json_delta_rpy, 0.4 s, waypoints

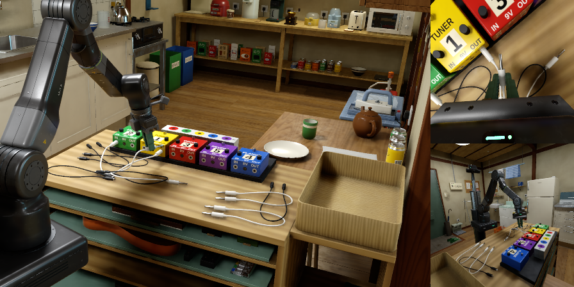R 615 66 88, 20 -8 -98, -35 -94 1, 13. Base. Camera -536 -970 720, 77 52 -37, 57 -82 5

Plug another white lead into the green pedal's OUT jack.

{"arm": {"position": {"x": -9.4, "y": 96.6, "z": -12.5}, "rotation": {"roll": -0.5, "pitch": -1.8, "yaw": 26.7}, "grip": 0.00}, "base": {"forward": -0.2, "left": 0.3, "turn_left": 0.0}}
